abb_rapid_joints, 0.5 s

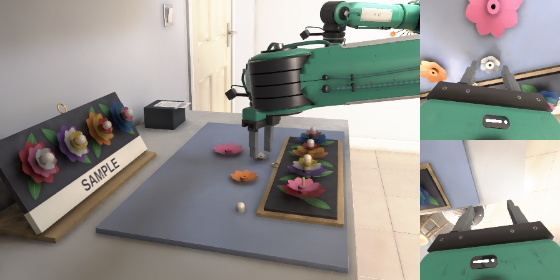R joints 95 88 -90 129 -87 94 -139, 400 -425 166, 0 0 -100, 0 -100 0, 72. L joints 83 9 -95 87 83 -84 54, 559 -65 39, 0 1 -100, -42 -91 -1, 54. Torso joints 587. Base. Camera 390 943 418, 28 -90 -33, -96 -29 -2
T_ROB_R: MoveAbsJ [94.6,88.1,-89.6,128.7,-86.9,93.7,-139.5], vmax, fine, tool0;
T_ROB_R: g_MoveTo 72.4;
T_ROB_L: MoveAbsJ [82.5,8.7,-95.0,86.7,82.9,-84.0,53.6], vmax, fine, tool0;
T_ROB_L: g_MoveTo 53.7;
Set_torso [587.4];
Set_base [0.0,0.0,0.0];

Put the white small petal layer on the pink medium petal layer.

T_ROB_L: MoveAbsJ [81.7,8.5,-95.4,86.2,82.1,-83.3,53.4], vmax, fine, tool0;
Set_base [0.1,0.0,0.0];
